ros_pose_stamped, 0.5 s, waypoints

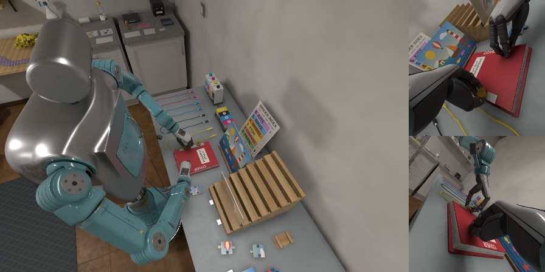R 322 55 37, 12 50 -86, 19 84 51, 0, tips 15 48 122, 24 52 126, 7 52 126. L 316 189 43, 1 1 -100, -94 34 0, 12, tips 11 -35 123, 25 -66 126, 6 -57 123. Base. Camera 362 -462 1020, 6 59 -80, 100 -8 1
right_pose: {position: {x: 0.3215, y: 0.0545, z: 0.0366}, orientation: {x: 0.110, y: 0.958, z: 0.263, w: 0.030}}
right_gripper: {position: 0.0000}
right_thumb: {thumb_x: 0.0153, thumb_y: 0.0480, thumb_z: 0.1217}
right_index: {index_x: 0.0242, index_y: 0.0519, index_z: 0.1262}
right_middle: {middle_x: 0.0067, middle_y: 0.0518, middle_z: 0.1257}
left_pose: {position: {x: 0.3164, y: 0.1892, z: 0.0435}, orientation: {x: -0.575, y: 0.818, z: 0.001, w: 0.006}}
left_gripper: {position: 0.0116}
left_thumb: {thumb_x: 0.0110, thumb_y: -0.0345, thumb_z: 0.1232}
left_index: {index_x: 0.0245, index_y: -0.0656, index_z: 0.1261}
left_middle: {middle_x: 0.0063, middle_y: -0.0567, middle_z: 0.1232}
base: {forward: 0.0000, left: 0.0000, turn_left: 0.000}

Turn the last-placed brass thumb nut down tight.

right_pose: {position: {x: 0.3213, y: 0.0530, z: 0.0284}, orientation: {x: 0.112, y: 0.960, z: 0.257, w: 0.030}}
right_thumb: {thumb_x: 0.0162, thumb_y: 0.0467, thumb_z: 0.1217}
right_index: {index_x: 0.0234, index_y: 0.0476, index_z: 0.1243}
right_middle: {middle_x: 0.0060, middle_y: 0.0474, middle_z: 0.1237}
left_pose: {position: {x: 0.3138, y: 0.1838, z: 0.0428}, orientation: {x: -0.698, y: 0.716, z: 0.000, w: -0.002}}
left_gripper: {position: 0.0191}
left_thumb: {thumb_x: 0.0108, thumb_y: -0.0312, thumb_z: 0.1230}
left_index: {index_x: 0.0245, index_y: -0.0701, index_z: 0.1265}
left_middle: {middle_x: 0.0060, middle_y: -0.0606, middle_z: 0.1234}
base: {forward: 0.0001, left: 0.0000, turn_left: 0.000}
